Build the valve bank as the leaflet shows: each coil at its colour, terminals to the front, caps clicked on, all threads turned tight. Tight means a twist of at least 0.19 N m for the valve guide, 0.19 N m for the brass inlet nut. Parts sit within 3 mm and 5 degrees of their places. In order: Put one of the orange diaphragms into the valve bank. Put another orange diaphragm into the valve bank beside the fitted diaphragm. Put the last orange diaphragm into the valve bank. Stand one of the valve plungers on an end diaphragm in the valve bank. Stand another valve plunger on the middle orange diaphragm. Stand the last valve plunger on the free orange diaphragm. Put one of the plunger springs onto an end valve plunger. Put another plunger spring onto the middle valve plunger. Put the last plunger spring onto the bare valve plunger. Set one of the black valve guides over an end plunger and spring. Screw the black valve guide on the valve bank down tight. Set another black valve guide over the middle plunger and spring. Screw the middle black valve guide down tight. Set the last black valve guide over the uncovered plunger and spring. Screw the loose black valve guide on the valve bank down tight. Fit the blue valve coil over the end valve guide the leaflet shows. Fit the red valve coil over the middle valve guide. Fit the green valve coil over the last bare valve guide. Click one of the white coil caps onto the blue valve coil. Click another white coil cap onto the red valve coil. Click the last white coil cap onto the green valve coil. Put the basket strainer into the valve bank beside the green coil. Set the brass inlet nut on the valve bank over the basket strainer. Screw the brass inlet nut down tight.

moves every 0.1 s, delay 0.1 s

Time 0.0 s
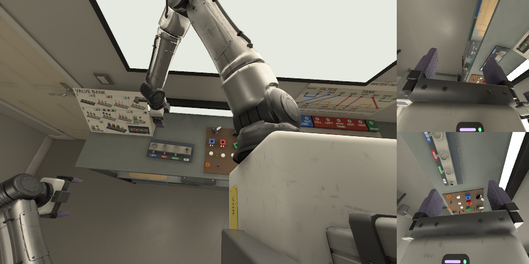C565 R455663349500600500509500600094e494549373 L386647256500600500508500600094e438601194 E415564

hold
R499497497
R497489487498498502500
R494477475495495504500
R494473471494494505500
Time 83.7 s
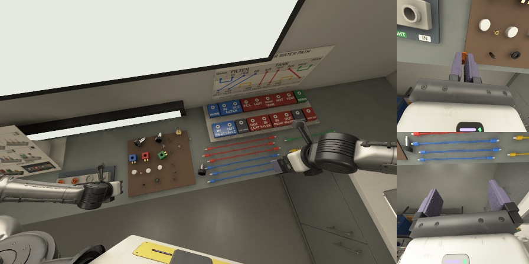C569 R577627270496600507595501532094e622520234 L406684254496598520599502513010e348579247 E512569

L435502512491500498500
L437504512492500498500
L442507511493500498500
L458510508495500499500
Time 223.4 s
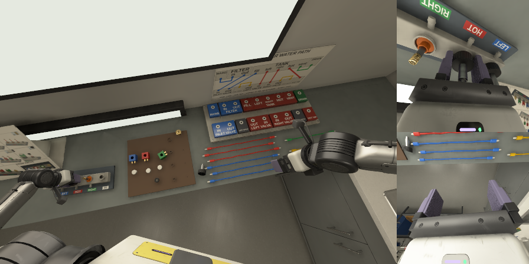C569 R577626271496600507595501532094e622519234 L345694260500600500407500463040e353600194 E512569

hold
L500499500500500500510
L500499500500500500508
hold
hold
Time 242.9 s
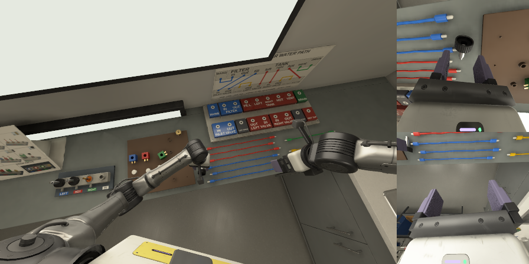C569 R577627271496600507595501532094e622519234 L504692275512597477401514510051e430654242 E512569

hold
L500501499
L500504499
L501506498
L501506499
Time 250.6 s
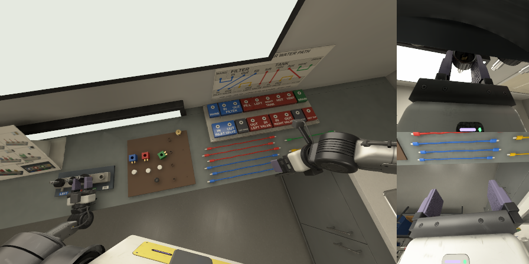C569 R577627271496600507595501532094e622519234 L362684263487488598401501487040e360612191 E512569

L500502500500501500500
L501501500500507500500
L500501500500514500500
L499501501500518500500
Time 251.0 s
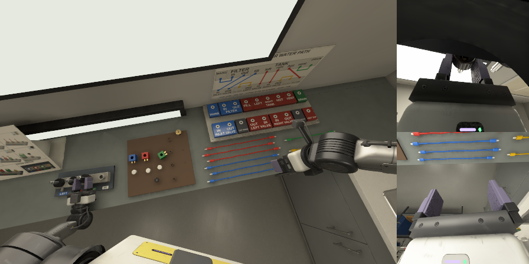C569 R577627271496600507595501532094e622519234 L362685263493488599400501493040e360613192 E512569

L500501500499516500500
L501501500499504500500
L500501500500491500500
L500501499500483500500
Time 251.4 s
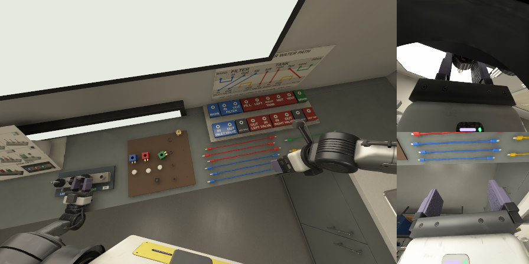C569 R577627271496600507595501532094e622519234 L362685263506489599400501507040e358611196 E512569

L500500499500482500500
L499500500500489500500
hold
hold
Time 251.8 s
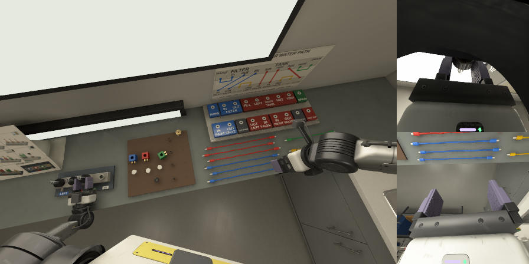C569 R577627271496600507595501532094e622519234 L362686263488489599401501488040e361613191 E512569

hold
hold
L500502500
L500504500
L501505500500499500500
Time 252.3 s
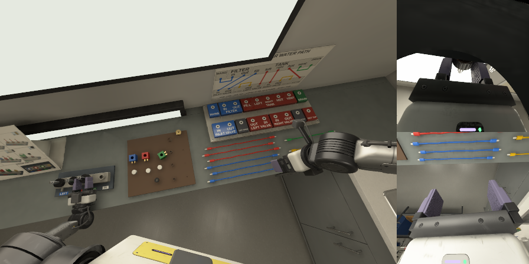C569 R577627271496600507595501532094e622519234 L362686263488489599401501488040e361614191 E512569

L501505500
L500506500
L499506500
L500506500
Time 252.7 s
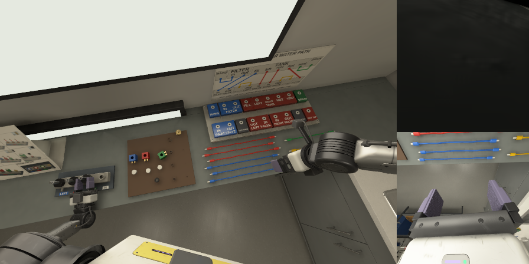C569 R577627271496600507595501532094e622519234 L362688263487489598401501487040e362616191 E512569

L500505500
L500500500
hold
hold
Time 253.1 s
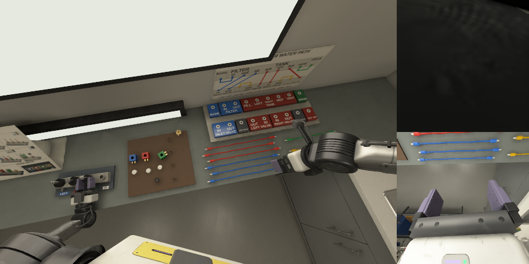C569 R577627271496600507595501532094e622520234 L362689263487490599401500487040e363617192 E512569

hold
hold
hold
L500500500500500500516
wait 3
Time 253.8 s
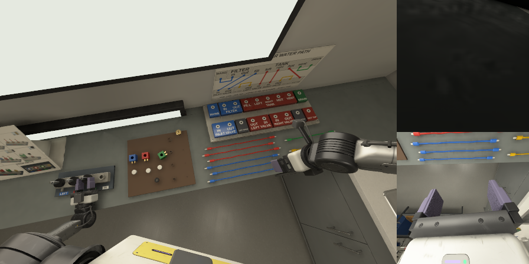C569 R577627271496600507595501532094e622519234 L362689263487489599401500487040e363617192 E512569

hold
hold
hold
hold
L500491500499500500500
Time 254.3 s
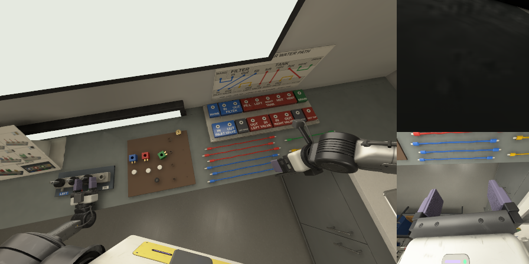C569 R577627271496600507595501532094e622519234 L362689263487489599401501487056e363617192 E512569

L500482500495500499500
L498482500487497498500
L497488501479494497500
L498492501475490495500
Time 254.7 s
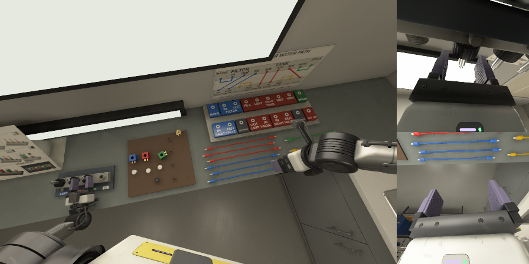C569 R577627271496600507595501532094e622519234 L362684263485498599401501485056e358609191 E512569

L498494501476488494500
L498498500477486493500
L498501500478485492500e488477514
L499503501479485490500e482473538
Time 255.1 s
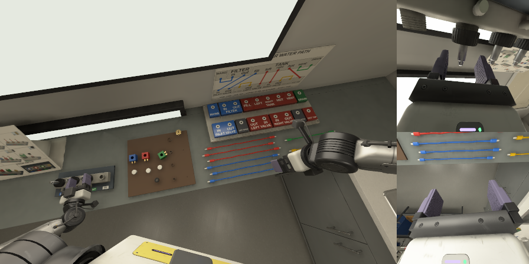C569 R577627271496600507595501532094e622519234 L361682263469536588406501466056e351594192 E512569

L499504501479485489500e480470564
L498505501478486489500e483466580
L498505500478487488500e491464585
L499504499478490487500e501463587
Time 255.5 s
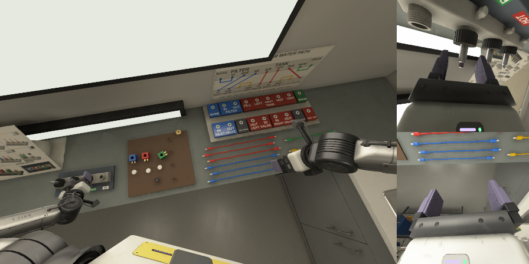C569 R577627271496600507595501532094e622519235 L361683263462562568413501450056e344582214 E512569

L500503500478493485500e509462582
L500503500477496484500e512464568
L500503500477498484500e513469549
L499501499477499484500e512473531
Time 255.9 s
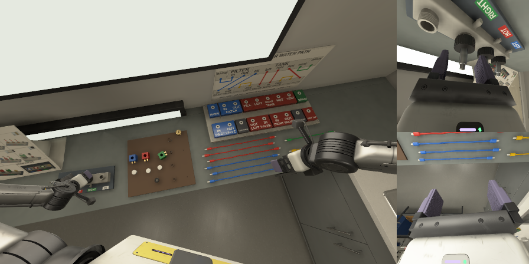C569 R577627271496600507595501532094e622519234 L361685263474589537419501441056e347568246 E512569

L500501498477499484500e510478524
L501500498479499485500e511484524
L503500498481500486500
L503500500488500491500
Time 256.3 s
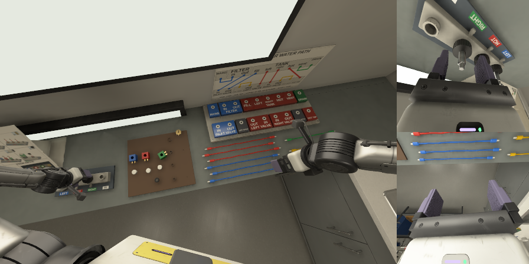C569 R577627271496600507595501532094e622519235 L361685262492599510420500440056e351559257 E512569

L501500500495500496500
L500500498
hold
L500501500
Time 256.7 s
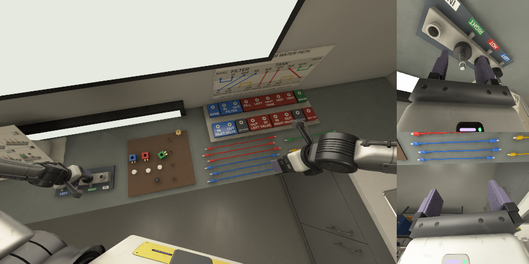C569 R577627271496600507595501532094e622519235 L362685262500600500420500441056e355558264 E512569

L500507499
L500513499e494512491
L500516499501500500492e487518476
L499516500e483520461
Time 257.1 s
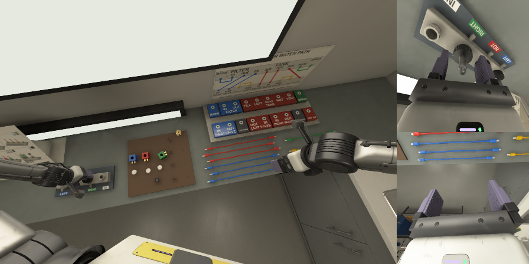C569 R577627271496600507595501532094e622519235 L362689262500600500420500441056e354560262 E512569

L499515500500499500500e481523451
L500510500499485500500e484520453
L501504499499467500500e490512469
L501501500500455500500e496505486
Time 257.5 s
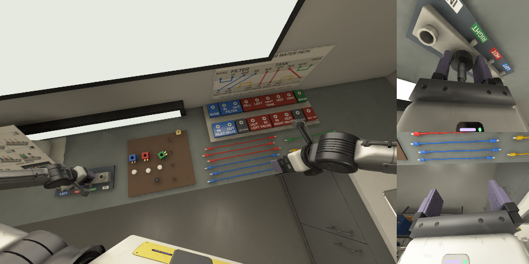C569 R577627270496600507595501532094e622519234 L362694262500600500429500430048e347569245 E512569

L500500501501450500500
L500500499500449500500
L500500500500451500500
L500500500500465500500
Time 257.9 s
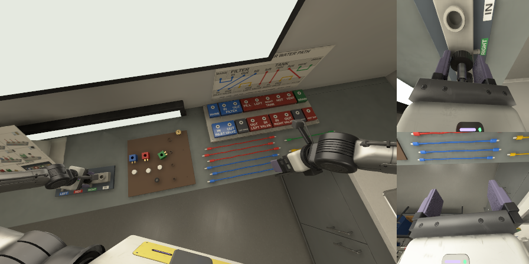C569 R577627271496600507595501532094e622520235 L362694262500600500491500400048e346570242 E512569

L500500500500483500500
hold
L500500500500500500487
hold
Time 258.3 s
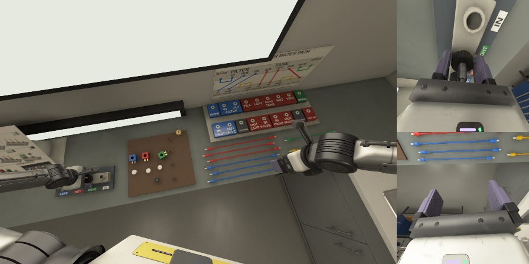C569 R577627271496600507595501532094e622520235 L362694262500600500515500401048e346570241 E512569

hold
hold
hold
hold
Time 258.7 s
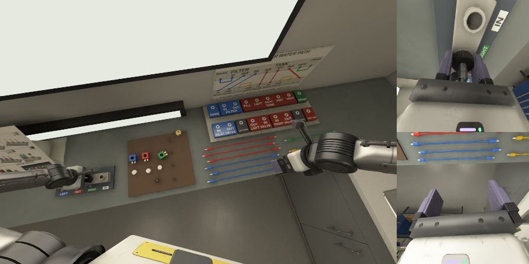C569 R577627271496600507595501532094e622520235 L362694262500600500515500401040e346570241 E512569

hold
L500500499500515500493
L500500499500535500500
L500500499500548500504
L500500499500552500500
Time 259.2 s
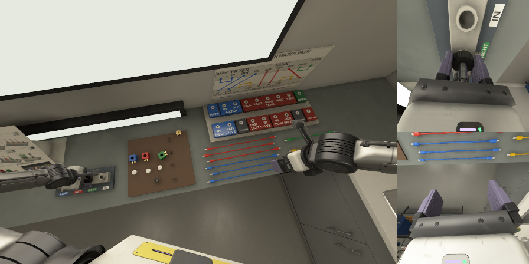C569 R577627271496600507595501532094e622520235 L362694262500600500501500400040e346570241 E512569

L500500499500553500500
L500500498500553500500
L500500498500553500500
L500500498500553500500
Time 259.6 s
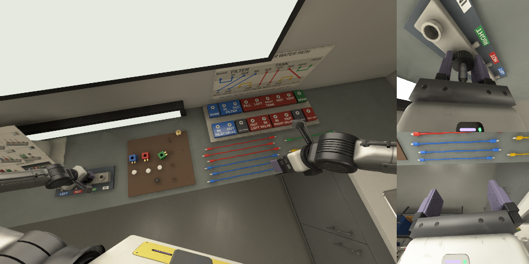C569 R577627271496600507595501532094e622520235 L362694262500600500428500431040e346570241 E512569

L500500498500553500500
L500500498500553500500e499501499
L500500498500553500500
L500500498500552500500
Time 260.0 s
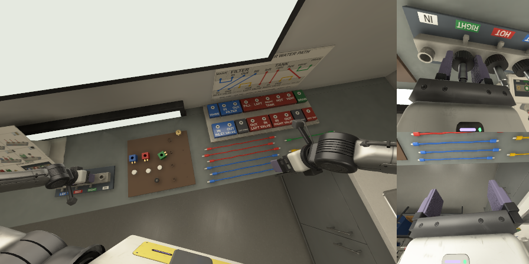C569 R577627271496600507595501532094e621520235 L362694262500600500401500488040e346571241 E512569

L500500498500541500500
L500500498500525500500
L500500498500515500500
L500500498500511501500
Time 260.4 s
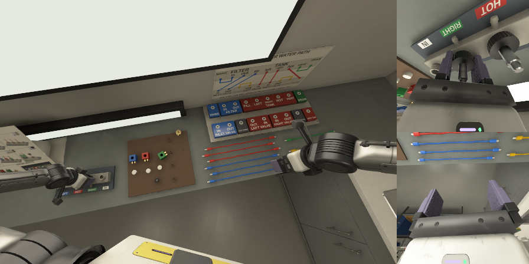C569 R577627271496600507595501532094e622520235 L362694262501600500414500551040e345571241 E512569

L500500498499510501500
L500500498499511500500
L500500498500511500500
L499499498500510500500
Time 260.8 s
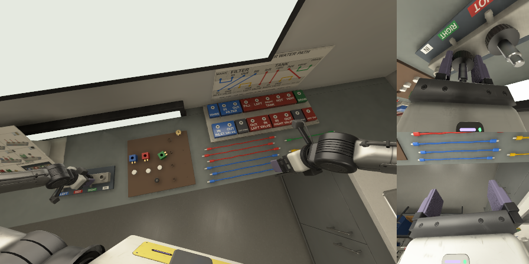C569 R577627271496600507595501532094e622520235 L362694262500600500423500563040e345571241 E512569

L500500498500510500500e502497508
L500499498500510501500
L500498498500514501500
L500498498500512501500
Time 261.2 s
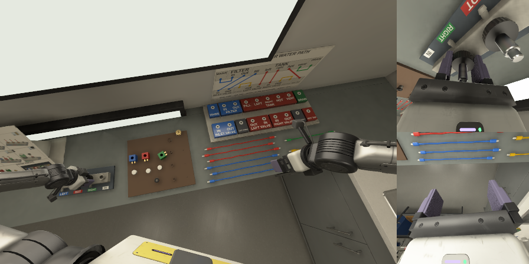C569 R577627271496600507595501532094e621520235 L362694262500600500432500574040e346570243 E512569

hold
L500498498499502500500
hold
hold
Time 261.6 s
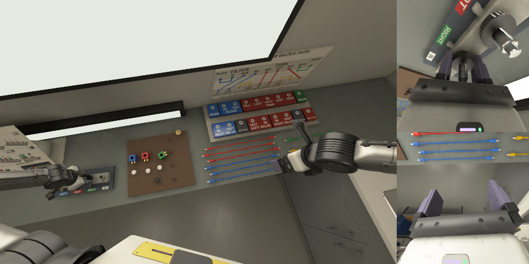C569 R577627271496600507595501532094e621519234 L362694262500600501440500580040e346569245 E512569

hold
L499500499500500500500
hold
hold
hold
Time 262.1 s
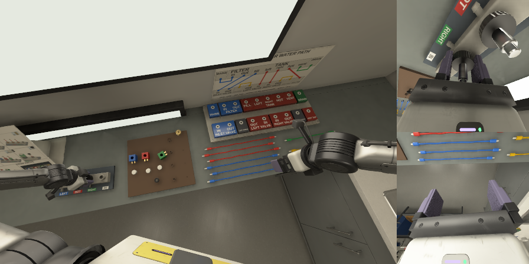C569 R577627271496600507595501532094e621519234 L362694262500600501441500580040e347569246 E512569

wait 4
L499500499500500500510
L499500499500500500508
hold
hold
hold
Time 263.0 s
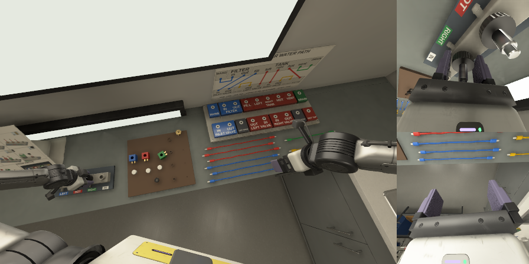C569 R577627271496600507595501532094e621519234 L362694262500600501441500580050e347569246 E512569

L501499500
L501498499499497501500
L501499500499479501500
L500500500499459500500
